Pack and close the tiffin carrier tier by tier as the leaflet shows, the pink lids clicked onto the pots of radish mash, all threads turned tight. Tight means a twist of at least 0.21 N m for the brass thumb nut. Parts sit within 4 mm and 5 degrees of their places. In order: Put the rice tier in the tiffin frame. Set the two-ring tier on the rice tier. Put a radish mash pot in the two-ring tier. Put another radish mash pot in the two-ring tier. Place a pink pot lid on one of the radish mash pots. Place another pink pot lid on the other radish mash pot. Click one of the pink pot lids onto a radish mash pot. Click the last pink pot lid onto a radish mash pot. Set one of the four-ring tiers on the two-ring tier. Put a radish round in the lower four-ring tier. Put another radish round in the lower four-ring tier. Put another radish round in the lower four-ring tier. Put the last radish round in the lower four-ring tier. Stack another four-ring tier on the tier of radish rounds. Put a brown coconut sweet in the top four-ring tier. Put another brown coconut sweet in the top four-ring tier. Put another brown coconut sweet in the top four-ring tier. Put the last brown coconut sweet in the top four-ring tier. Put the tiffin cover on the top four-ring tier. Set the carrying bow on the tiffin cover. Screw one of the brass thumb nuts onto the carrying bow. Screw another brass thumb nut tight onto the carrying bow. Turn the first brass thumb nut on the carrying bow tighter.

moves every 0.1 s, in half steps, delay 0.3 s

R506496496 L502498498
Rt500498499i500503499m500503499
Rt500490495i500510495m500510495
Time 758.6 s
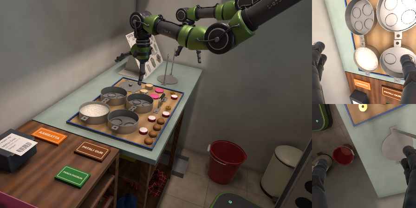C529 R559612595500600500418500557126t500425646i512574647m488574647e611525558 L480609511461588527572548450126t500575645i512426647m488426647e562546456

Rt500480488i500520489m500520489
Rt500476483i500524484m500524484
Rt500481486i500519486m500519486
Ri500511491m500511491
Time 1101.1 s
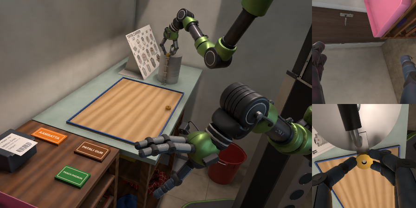C529 R531615610501600499586498450019t500480643i512516645m488517645e583588530 L508593342413534464531594513126t500575645i512426647m488426647e623596390

R502498500500408500500m500500499
R502498498500388500500
R502498498500382502500t500501500
R502498498500380502500
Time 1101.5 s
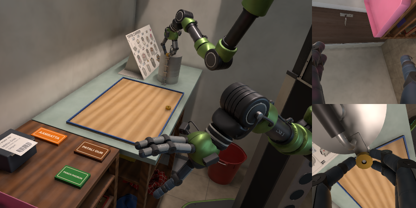C529 R531614610501600500579499439024t500478643i512518646m488519646e584588529 L508593342413534464531594513126t500575645i512426647m488426647e623596390

R502496498500404502500t500501501i500498500m500498500
Rt500514496i500488496m500489497
R502496498498500502500t500526489i500479491m500479492
R502498500498554502500t500528486i500477490m500478490
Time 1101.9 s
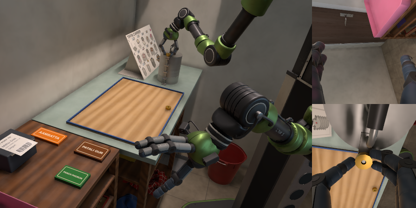C529 R531615610502600500600498492024t500477643i512518645m488519645e583586536 L508593342413534464531594513126t500575645i512426647m488426647e623596390

R502496498500592500500t500528486i500477490m500476490
R502496498500610500500t500527487i500478491
R502496498502618500500i500479491m500477491
R502496498502620502500t500526488
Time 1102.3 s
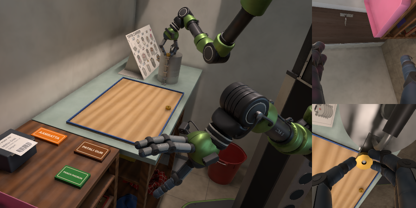C529 R530615610501600500599499513019t500480643i512515645m488517645e582585538 L508593342413534464531594513126t500575645i512426647m488426647e623596390

R502496500502598502500t500514495i500489496m500488496
R502496500502556502500t500501500i500499500m500499500
R502496500502500502500t500499500i500501500m500501500
R502498498502446502500
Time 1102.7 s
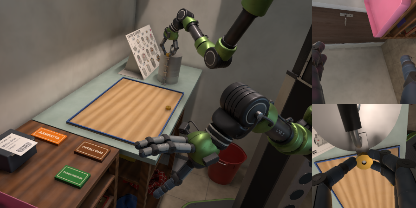C529 R531615610502600499586498450019t500480643i512515645m488517645e583588530 L508593342413534464531594513126t500575645i512426647m488426647e623596390

R502498498502408500500
R500498498500388500500
R502496500500382502500
R502496498498380502500
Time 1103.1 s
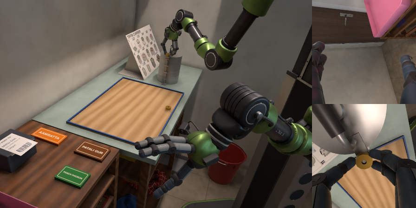C529 R531614610501600499580499439024t500477644i512517646m488519646e584588529 L508593342413534464531594513126t500575645i512426647m488426647e623596390

R502496498500404502500t500507499i500493498m500494498
Rt500519494i500484495m500485495
R502498498500500502500t500521492i500482493m500483494
R502498500500556502500t500519492i500484493
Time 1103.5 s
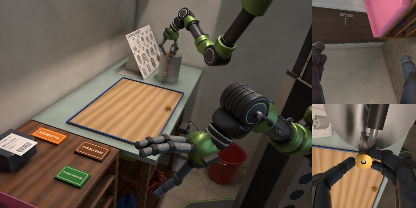C529 R531615610501600500600499492024t500477643i512518646m488519646e583585536 L508593342413534464531594513126t500575645i512426647m488426647e623596390

R502498498500592500500t500518493i500484494
R502496498500612500500
R502496498500618502500t500520492i500483493m500483494
R502498500502620502500t500522491i500481492m500482493
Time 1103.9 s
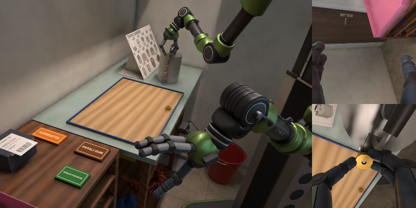C529 R530615610501600500599499513020t500479643i512516645m488517645e582585537 L508593342413534464531594513126t500575645i512426647m488426647e623596390

R502496500502596502500t500511496i500490497m500491497
Rt500499500i500500501m500500499
R502496500502500502500t500498500i500502500m500501500
R502498500502446500500m500501500
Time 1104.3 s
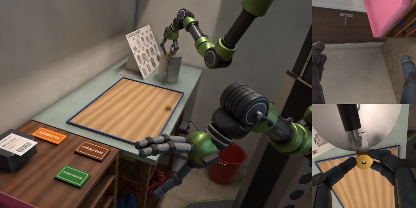C529 R531615610501600499586499450019t500480643i512516645m488517645e583588530 L508593342413534464531594513126t500575645i512426647m488426647e623596390

R502498500500408500500
R502498498500390500500
R502498498500382502500
R502498498500380502500
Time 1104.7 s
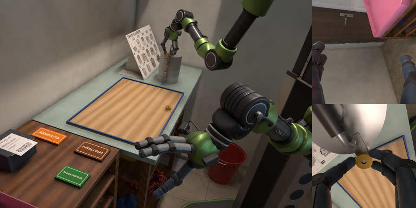C529 R531614610501600500580499439024t500477644i512518646m488519646e584589529 L508593342413534464531594513126t500575645i512426647m488426647e623596390

R502496500500400502500
R500496498498438502500
R502496498
hold
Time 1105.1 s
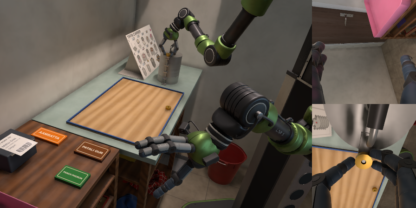C529 R531615610501600500600499501025t500477644i512518646m488519646e583586536 L508593342413534464531594513126t500575645i512426647m488426647e623596390

hold
hold
R502498500502504500500t500496502i500501501m500502501
R502498500502514500500t500509498i500492498m500492498
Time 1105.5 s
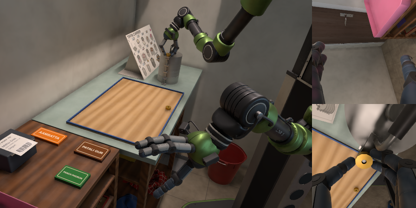C529 R530614610500600500596500528025t500477643i512519646m488519646e582583540 L508593342413534464531594513126t500575645i512426647m488426647e623596390

R502500498502546500500t500522492i500482493m500482493
R502500498500580500500t500531485i500475489m500475489
R502498498500606500500t500526487i500479490m500478490
R502498498500616502500t500525488i500479491m500478491
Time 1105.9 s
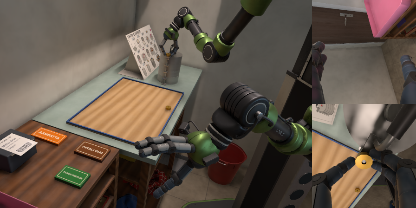C529 R530615610501600500597499523022t500478644i512516646m488518646e582584539 L508593342413534464531594513126t500575645i512426647m488426647e623596390

R502496498502618502500t500523490i500481492m500479492
R502496498502612502500t500517493i500485494m500485494
R502496500502576502500t500506498i500495498m500495498
R500496500502530502500t500499500i500501500m500501500
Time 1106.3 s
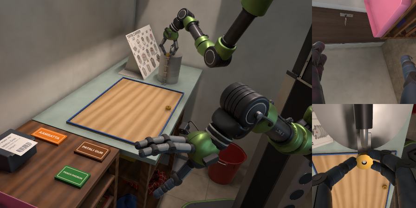C529 R531615610501600499594499465019t500480643i512515645m488517645e583587533 L508593342413534464531594513126t500575645i512426647m488426647e623596390

R500498498502472500500t500499500i500501500m500501500
R502498498502426500500t500499500
R502498498500396500500
R502498500500384502500
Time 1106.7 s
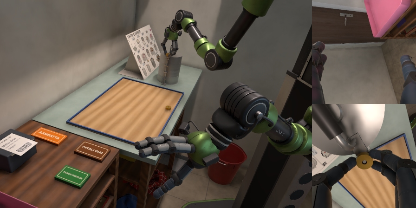C529 R531615610500600499574499433023t500479643i512518646m488519646e583589528 L508593342413534464531594513126t500575645i512426647m488426647e623596390

R502498500500382502500
R502496500500388502500t500501501i500498500m500498500
R502496498500424502500t500514496i500488496m500488496
R500496498500470502500t500526489i500479492m500479492
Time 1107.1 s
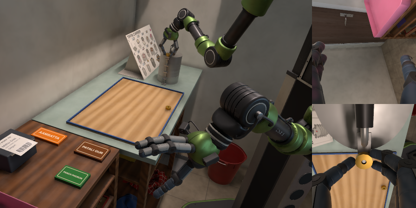C529 R530615610501600500599499484024t500477643i512518646m488519646e583587533 L508593342413534464531594513126t500575645i512426647m488426647e623596390

R502496498500530502500t500528486i500477490m500477490
R502496498500576500500t500527487i500477490
R502496498500604500500t500524489i500479491m500479491
R502496498500614502500t500522490i500481492m500480492
